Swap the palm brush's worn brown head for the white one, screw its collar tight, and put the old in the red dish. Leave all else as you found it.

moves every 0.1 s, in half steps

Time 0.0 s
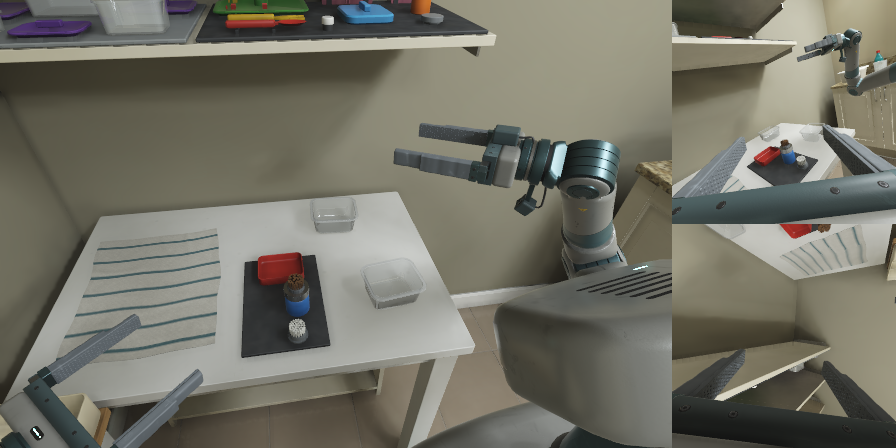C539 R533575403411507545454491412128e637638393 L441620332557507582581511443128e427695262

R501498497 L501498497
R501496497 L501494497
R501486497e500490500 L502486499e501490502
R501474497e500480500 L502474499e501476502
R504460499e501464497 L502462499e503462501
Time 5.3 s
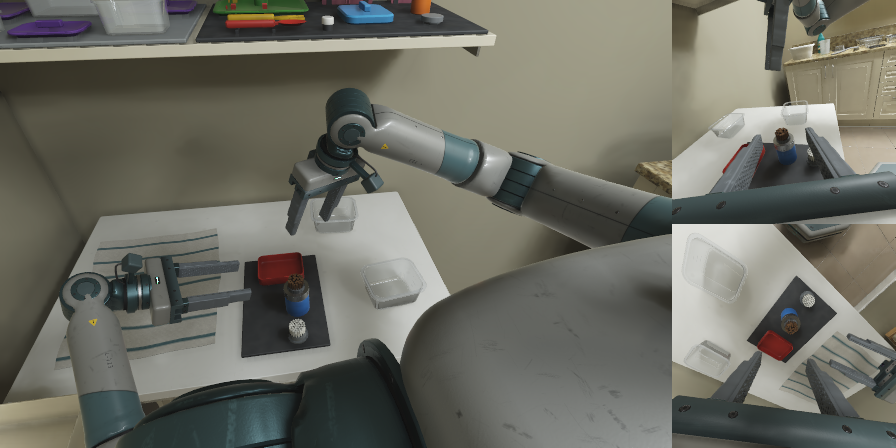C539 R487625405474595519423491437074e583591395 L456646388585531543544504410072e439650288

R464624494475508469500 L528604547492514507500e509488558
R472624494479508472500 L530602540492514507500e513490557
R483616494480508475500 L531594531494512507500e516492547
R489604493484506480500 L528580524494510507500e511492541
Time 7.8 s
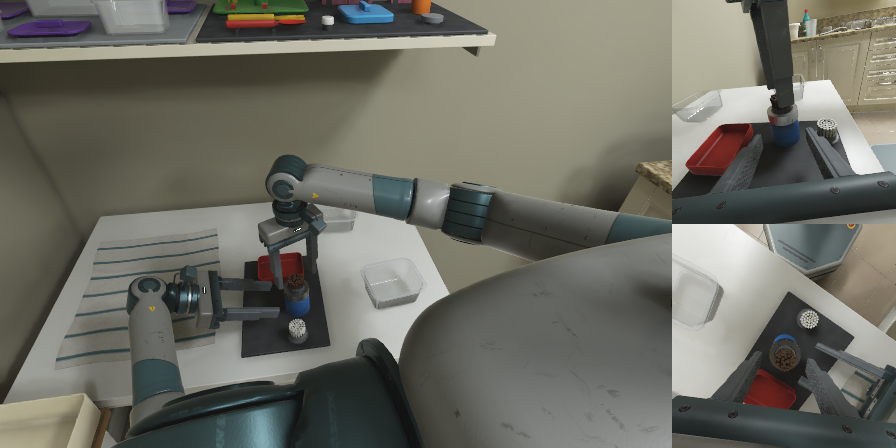C539 R480663403500600500417500444074e563600384 L468675399588537530533500406072e445649301

R500560496 L577532522
R500548496 L576530520e547514516
R501528497 L565526518
L550520513
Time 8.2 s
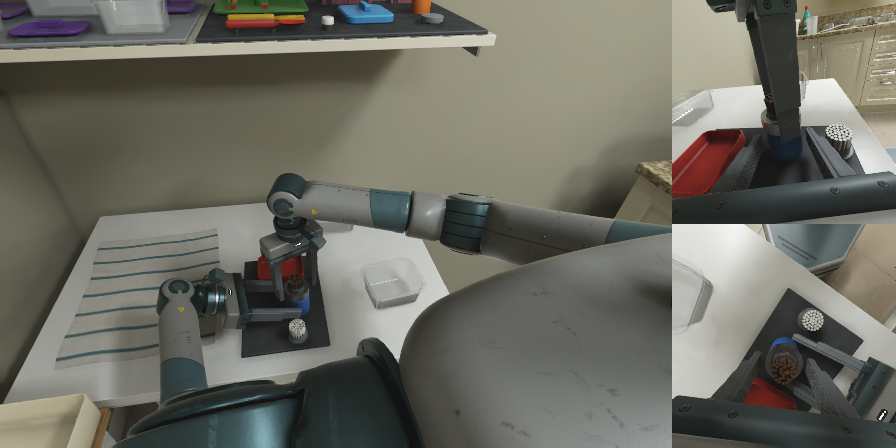C539 R479672403500600500417500444074e562604382 L480681403588537530533500406072e452651303

L531512508
L516504503
hold
hold
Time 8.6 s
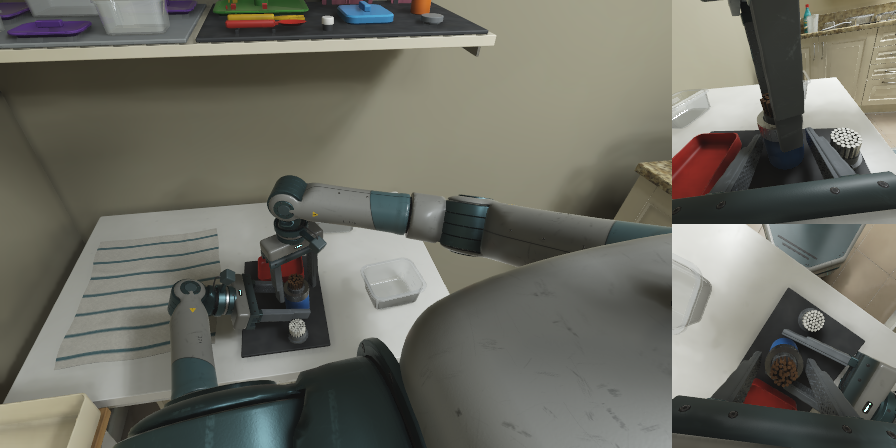C539 R479672403500600500417500444074e562604382 L483682404588537531533500406072e455652304

hold
R504498499500500500460 L504498499500500500460
R504498499500500500460 L502498499500500500460
R502498499500500500460 L501498497500500500460
R502498499500500500490 L501498497501500502490
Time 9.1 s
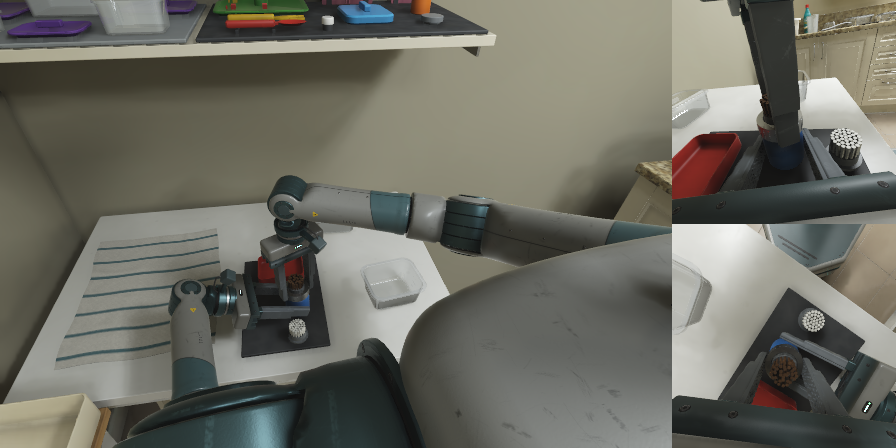C539 R479672403500600500417500444058e562604382 L484682404588537531533500406057e455652304

R502498499500476500490 L501498497501500502490
R502496499500436500490 L501498497501500502490
R502496499500398500500
R502496499500376500500e497478510
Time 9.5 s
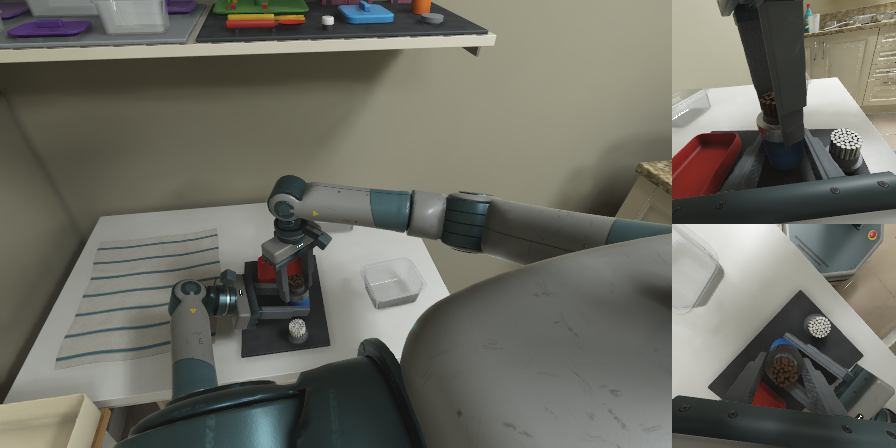C539 R479672403500600500435500424058e563602383 L483682404587537531534500406057e455652303

R504496499500368500500
R504496499500366500500
R504496499500366500500
R504496499500366500500
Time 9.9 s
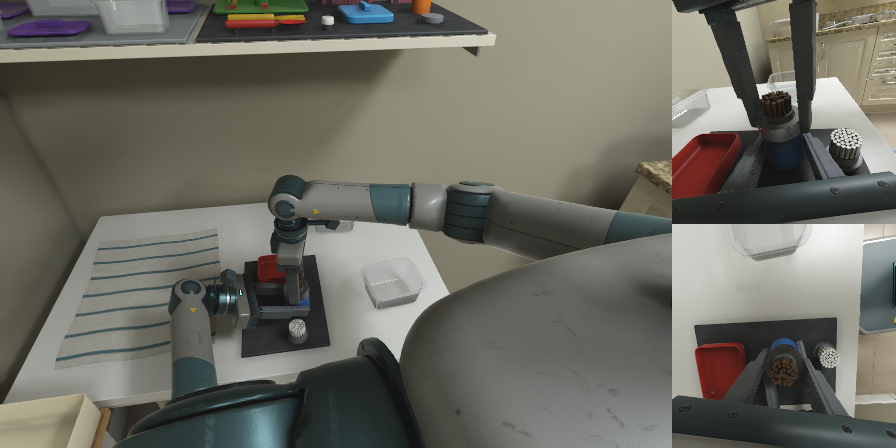C539 R479672403500600500505500400058e563599385 L483682404587538531533500406057e455652303

R502496499500368500500
R502496499502368499500
R502496499502366499500
R502496499500366500500e493484503
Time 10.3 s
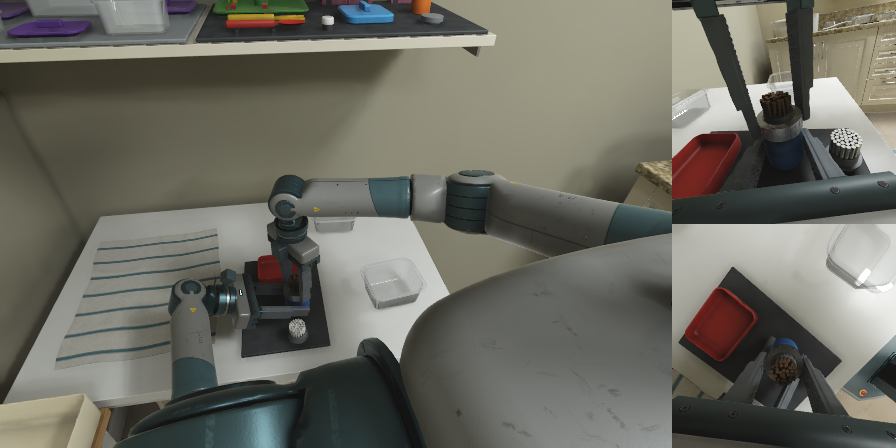C539 R479672403500600500572500431058e563594387 L483682404587538531533500406057e455652304

R502496499500366500500
R502496499500366500500
R502496499500366500500
R502496499500366500500
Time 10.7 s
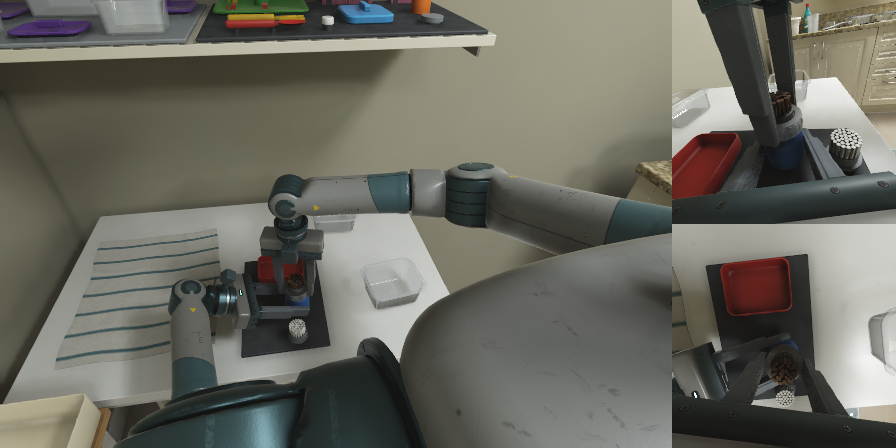C539 R479672403500600500600500491058e563591388 L483682404588538531533500406057e455652304

R502496499500368500500
R502496499500368500500
R502496499500378500500
R502498499500396500500
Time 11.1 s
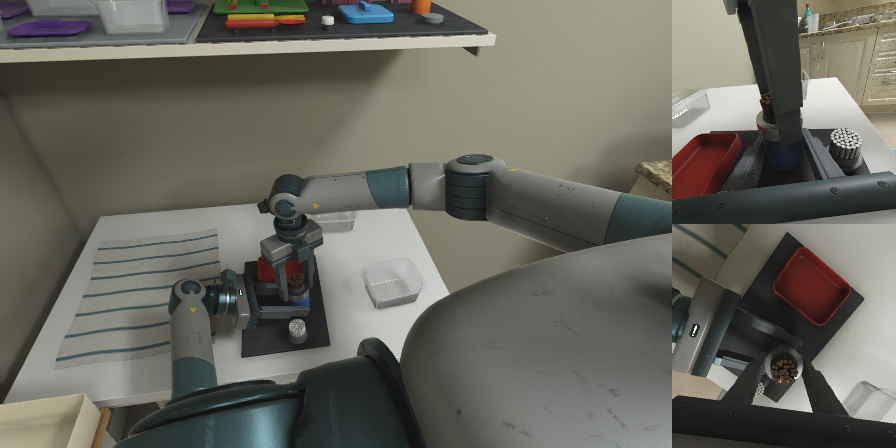C539 R479672403500600499573500568058e562588389 L483682404588537531533500406057e455652304

R502498499500426500510
R502498499500458500509
hold
L502498499
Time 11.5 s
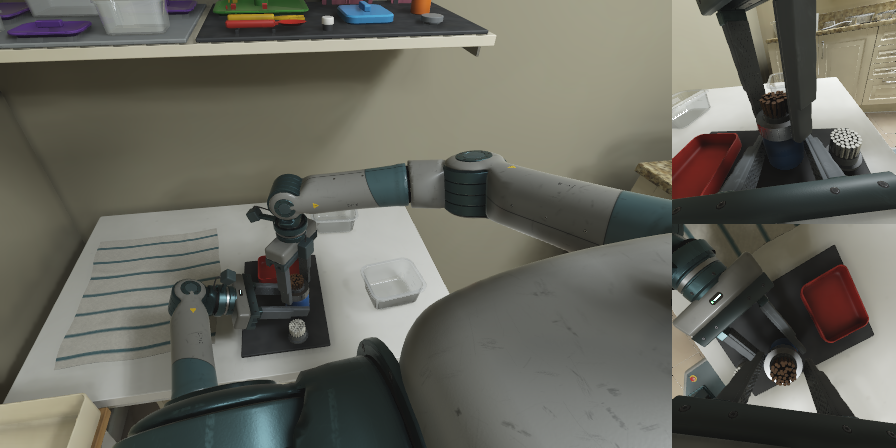C539 R479672403500600500547500588067e561587389 L483682404587537531533500406057e455652303

R503498497501524502500
R503498497501568502500
R503498497500610500500e500520494
R501498497500634500500 L502498499500500500500
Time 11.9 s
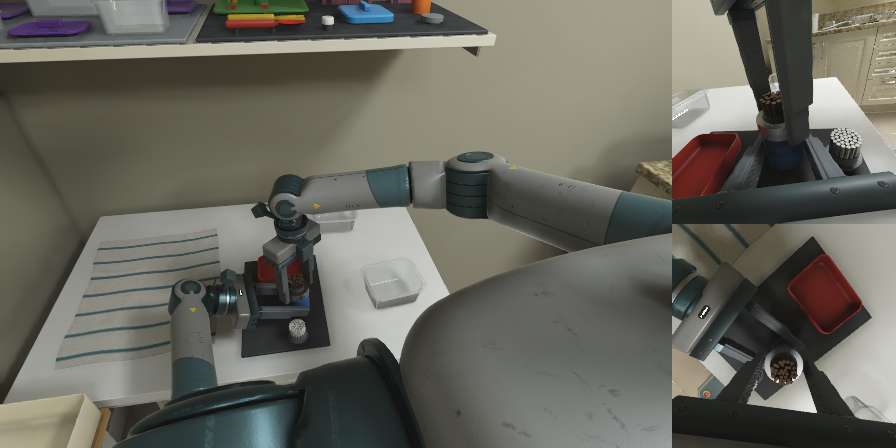C539 R480672403500600500571500571067e562588389 L483682404588537531533500406057e455652304

R501496497500644500500
R502496499500646500500
R504498499500646500500
R504498499500646500500
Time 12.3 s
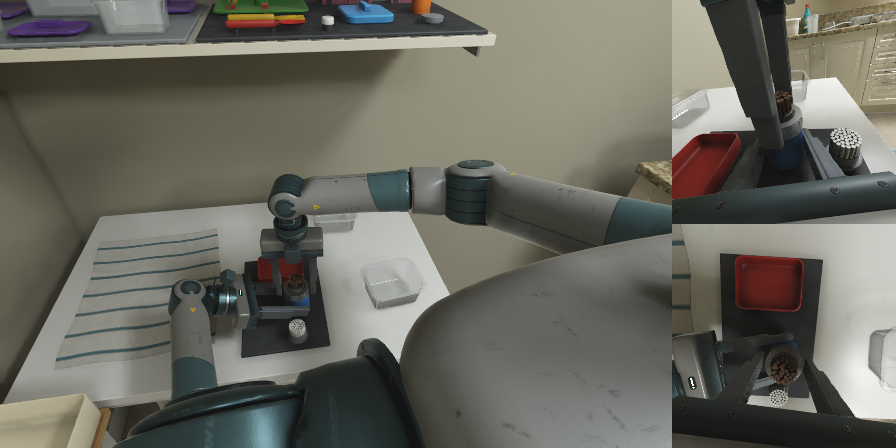C539 R479672403500600500600500496067e562591388 L483682404588537530533500406057e455652304

R502498499500646500500e498526490
R502498499500646500500
R501498497500644500500
R501498497500644500500
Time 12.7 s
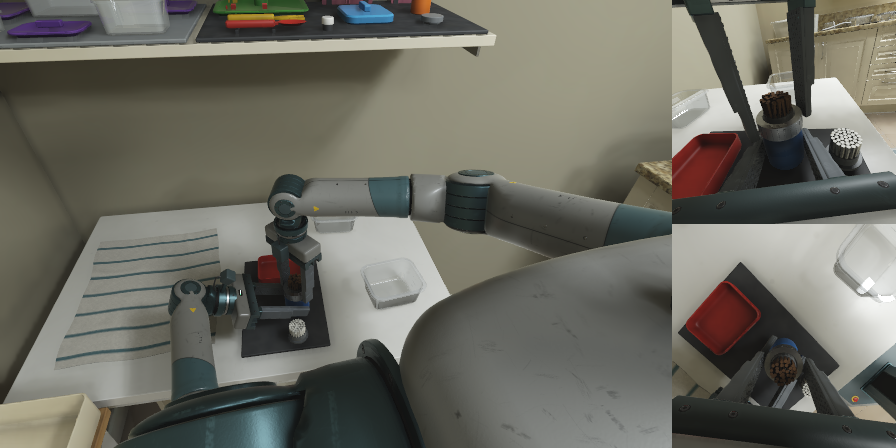C539 R479672403500600500565500424067e563595387 L483682404588537530533500406057e455652304

R502498499500644500500
R502498499500646500500e499526485
R502498499500646500500
R504498499502646499500
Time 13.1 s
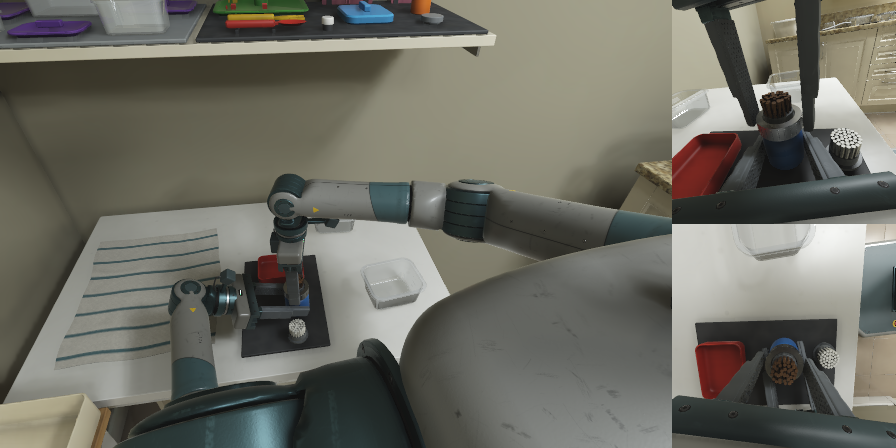C539 R479672403500600499488499401067e563599385 L483682404588537530533500406057e455652304

R504498499502646499500
R504498499502646499500e493532481
R502498499500646500500
R502498499500646500500
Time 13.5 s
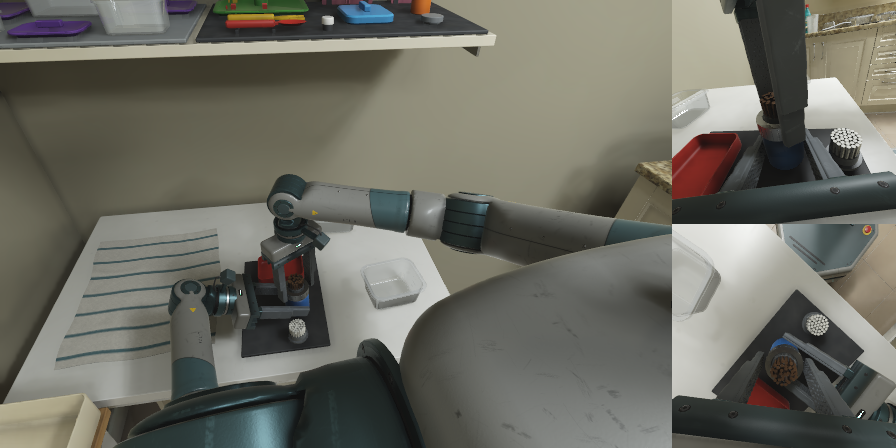C539 R479672403500600500418500442067e562604382 L483682404588537530533500406057e455652304

R502498499500646500500
R502498499502644499500
R503498497500628500500
R503498497500600500500
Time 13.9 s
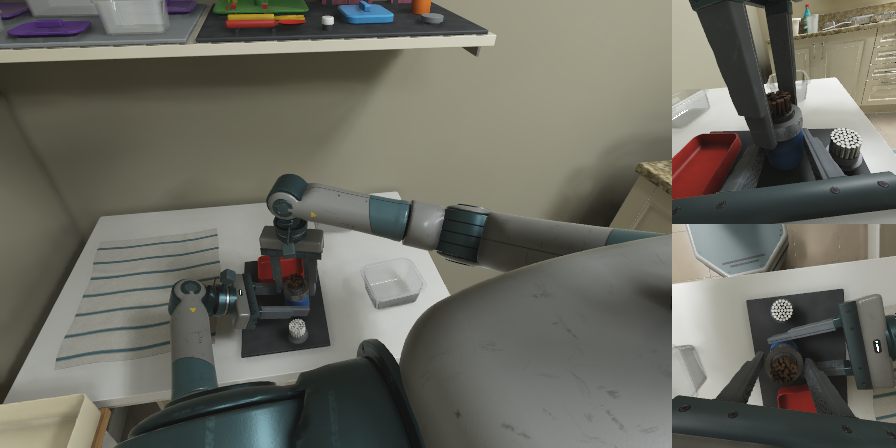C539 R479672403500600500402500519067e561608379 L483682404588537530533500406057e455652304

R503498497500566500500
R502498499502536499500
R502498499
hold
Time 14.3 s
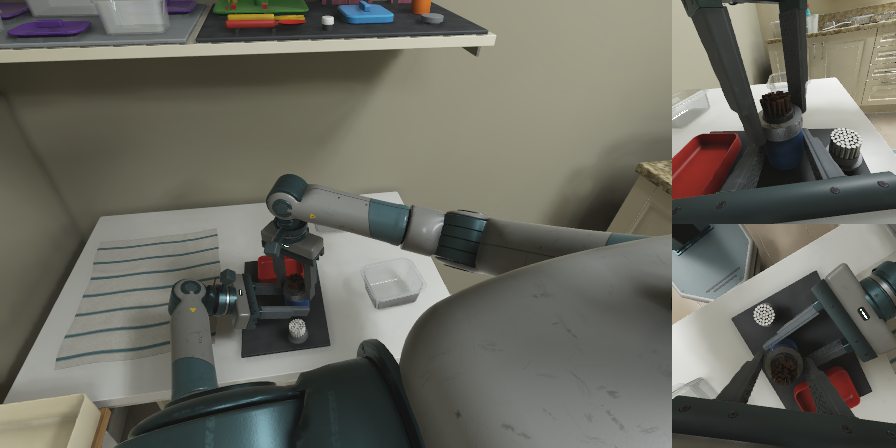C539 R479672403500600500412500547067e561610378 L483682404588537530533500406057e455652304

R504498499500500500460
R502498499500498500460
R502498499500498500460
R502498499500500500490
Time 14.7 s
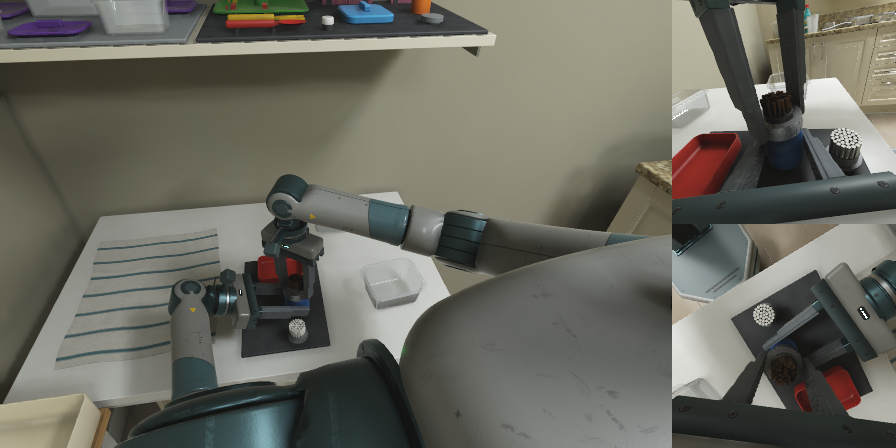C539 R479672403500600500412500547058e561610378 L483682404588537530533500406057e455652304

R502498499500476500490e495498498
R502498499500432500490
R502498499500390500500
R504498499500366500500
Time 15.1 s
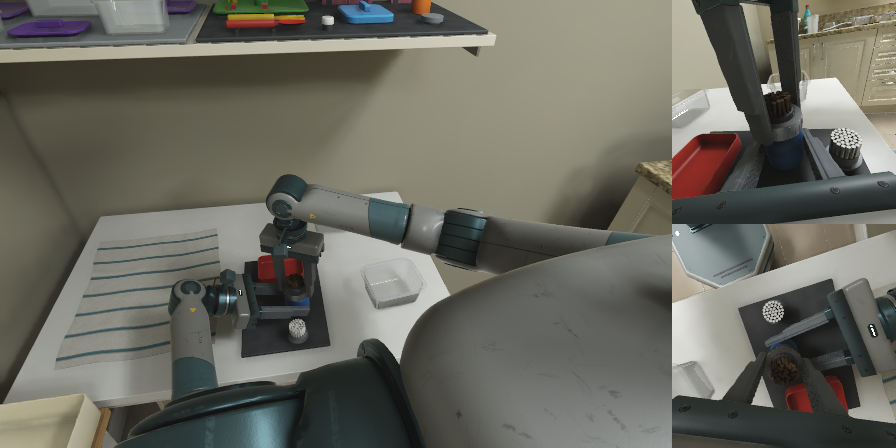C539 R479672403500600500402500519058e561609379 L483682404588537531533500406057e455652304

R504498499500360500500
R504498499500358500500
R502498499500356500500
R502498499500356500500e501474513
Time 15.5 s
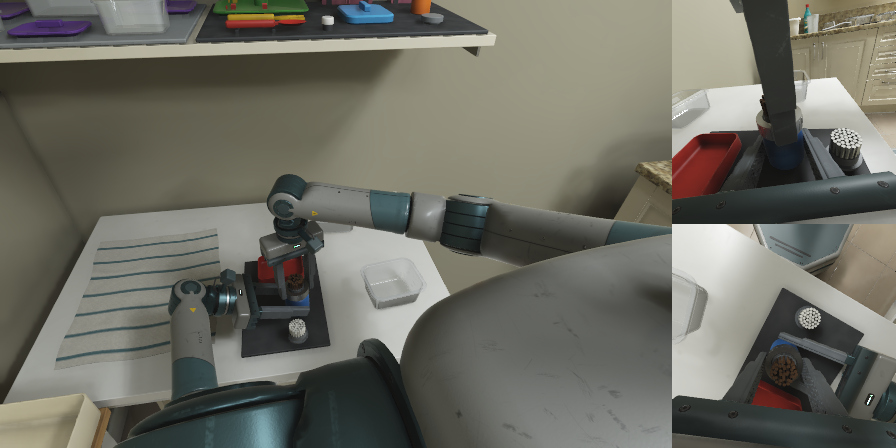C539 R479672403500600500418500443058e562603382 L483682404588537531533500406057e455652304

R502498499500356500500
R504498499500356500500
R504498499500356500500
R503498497500356500500
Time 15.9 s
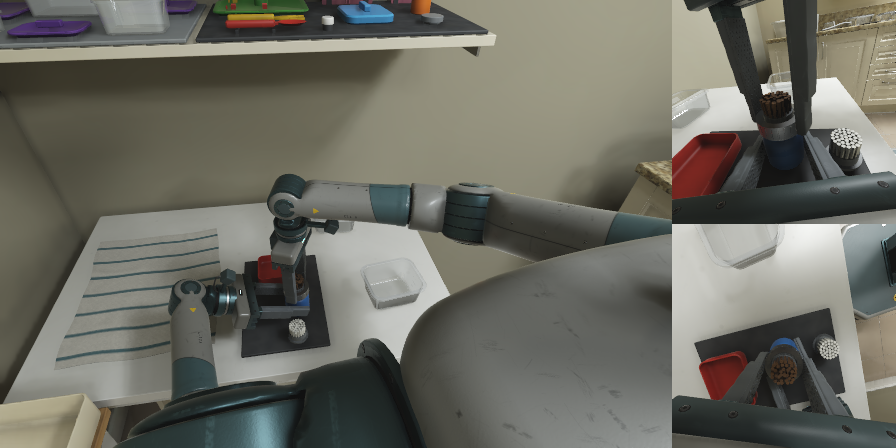C539 R479672403500600500486500401058e563599385 L483682404588537531533500406057e455652304

R501498497500356500500
R501498497500356500500
R501498497500356500500
R503498497500356500500e493484505
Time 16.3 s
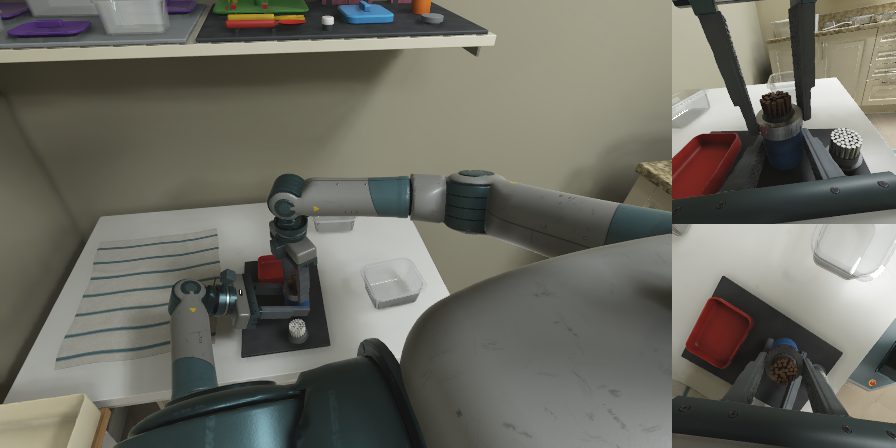C539 R479672403500600500563500422058e563594387 L483682404588537531533500406057e455652304

R503498497500356500500
R504498499500356500500
R503498497500356500500
R503498497500356500500
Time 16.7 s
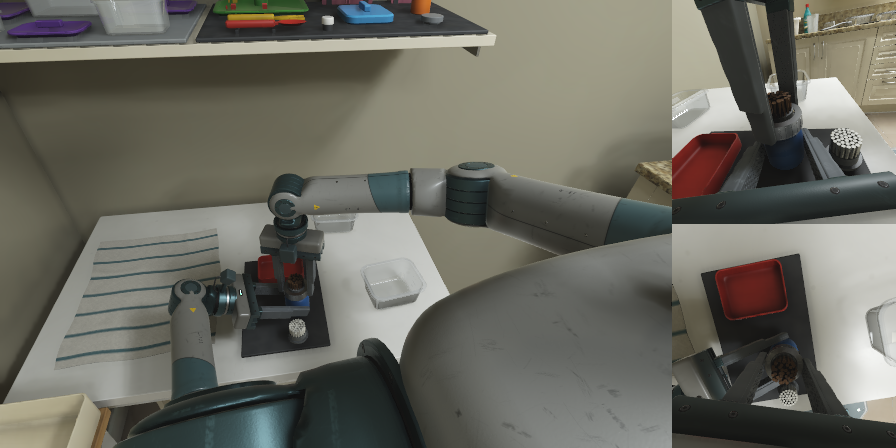C539 R479672403500600500600500493058e563591388 L483682404588537531533500406057e455652304

R501498497500356500500
R501498497500356500500
R501498497500368500500
R503498497500390500500
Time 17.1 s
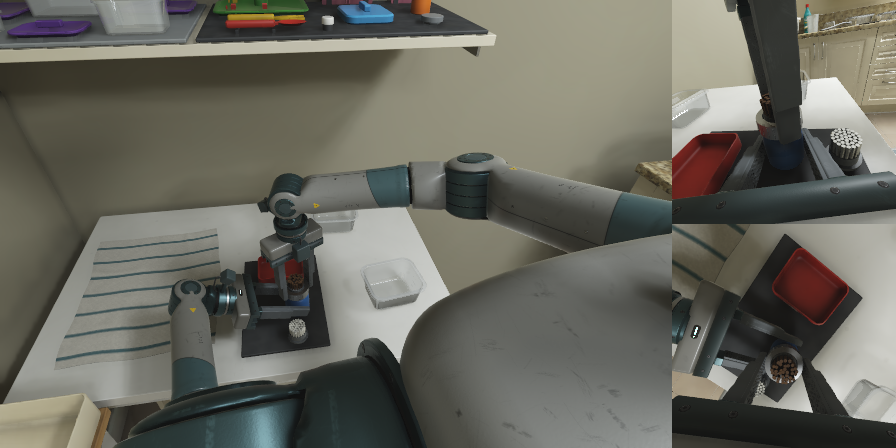C539 R479671403500600500574500567058e562588389 L483682404588537531533500406057e455652304

R504498499500424500500
R504498499500458500500
hold
R504498499500494500500
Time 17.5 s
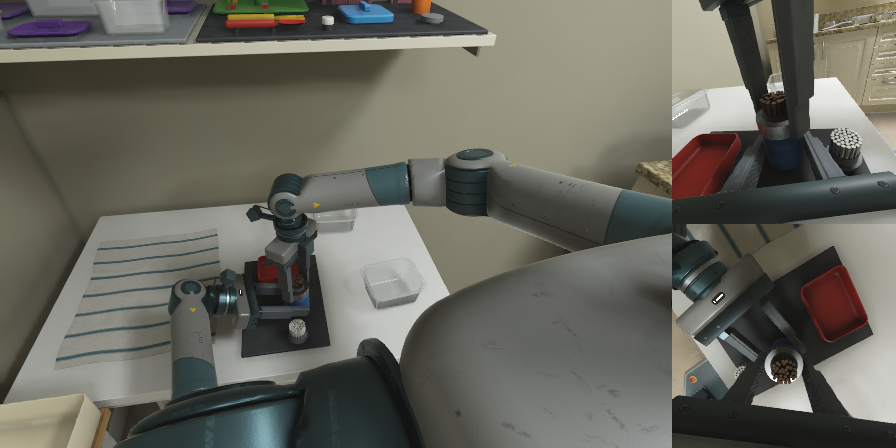C539 R479671403500600500548500588058e562586389 L483682404588537531533500406057e455652304

hold
hold
R501498497500500500510
R501498497500500500509
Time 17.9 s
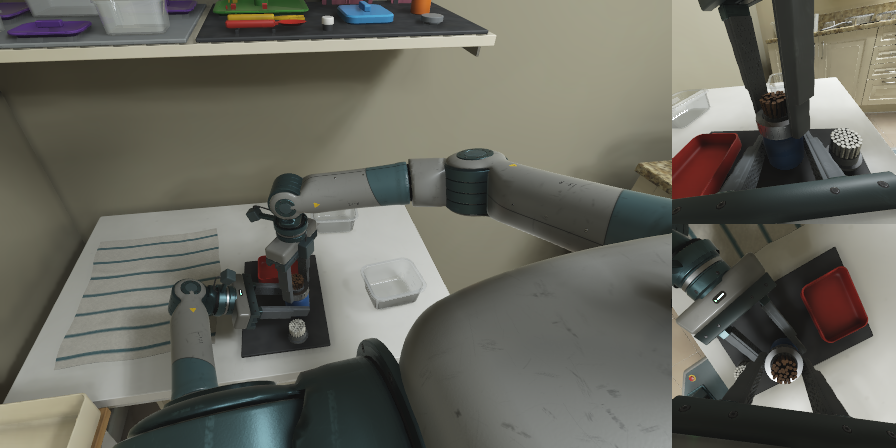C539 R479671403500600500547500588059e562586389 L483682404588537531533500406057e455652304

hold
hold
R504498499500508500500
R504498499500546500500e498514494
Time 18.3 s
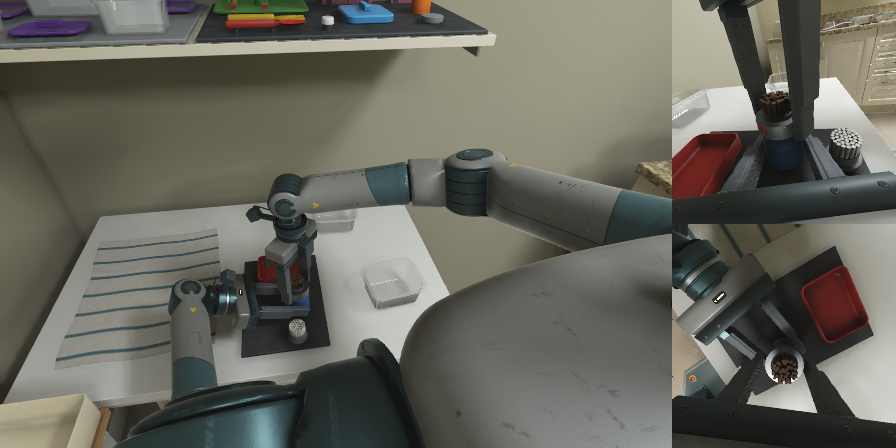C539 R479671403500600500548500588067e562586389 L483682404588537530533500406057e455652304

R504498499500590500500
R502498499500626500500
R502498499500640500500
R502498499500644500500
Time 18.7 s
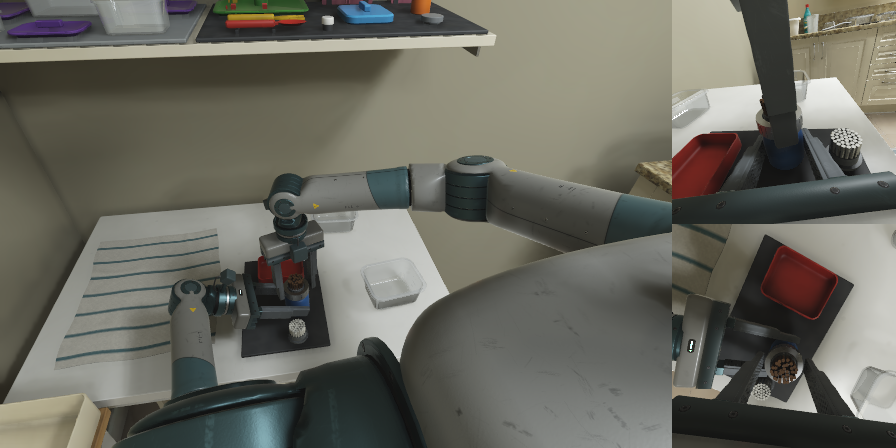C539 R479671403500600500593500537067e562589388 L483682404588537530533500406057e455652304

R502496499500644500500
R504498499500646500500
R502498499500646500500e500528489
R502498499501646502500
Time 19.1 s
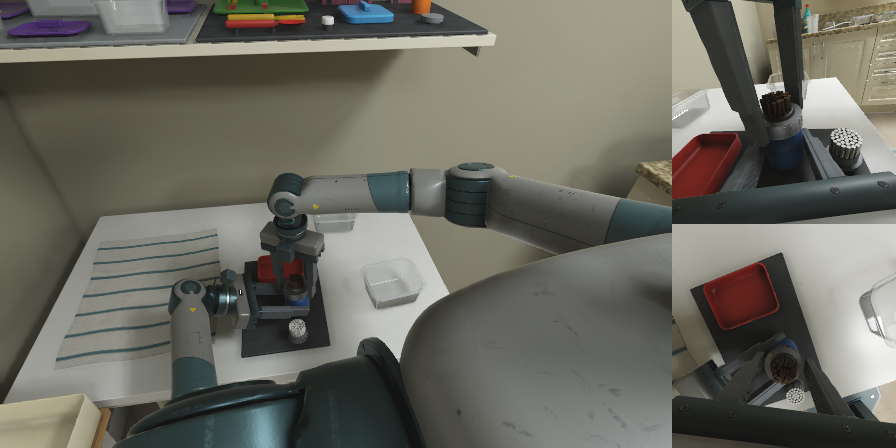C539 R479671403500600500594500466067e562592388 L483682404588537530533500406057e455652304

R501498497500646500500
R503498497500646500500
R502498499500646500500
R501498497500646500500
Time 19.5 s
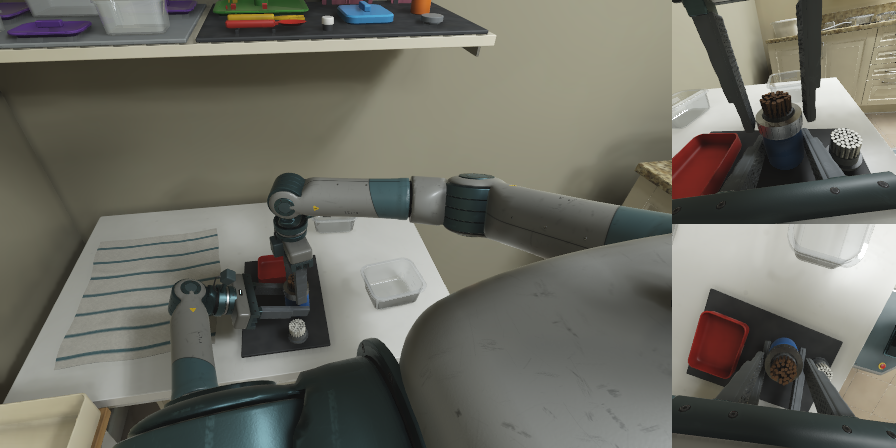C539 R479671403500600500529500404067e563596386 L483682404588537530533500406057e455652304

R502498499502644499500
R502498499502644499500
R504498499502646499500e496530484
R504498499500646500500
